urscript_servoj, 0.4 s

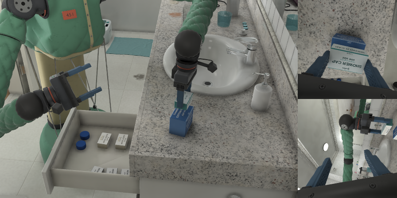R joints 29 38 -4 106 -52 55 -163, 773 -292 497, 27 93 26, 39 14 -91, 73. L joints 101 17 -98 73 101 -88 83, 919 -24 385, 0 0 -100, 47 -88 0, 73. Torso joints 565. Camera 1609 -745 1093, -63 51 -59, 63 78 1
servoj([0.5127, 0.6621, -0.0666, 1.8572, -0.9032, 0.9640, -2.8470]) # right
rq_move(85) # right
servoj([1.7584, 0.2991, -1.7041, 1.2698, 1.7582, -1.5400, 1.4512]) # left
rq_move(86) # left
set_torso([0.565])

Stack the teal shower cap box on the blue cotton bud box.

servoj([1.7460, 0.3018, -1.7066, 1.2754, 1.7485, -1.5298, 1.4539]) # left
rq_move(106) # left
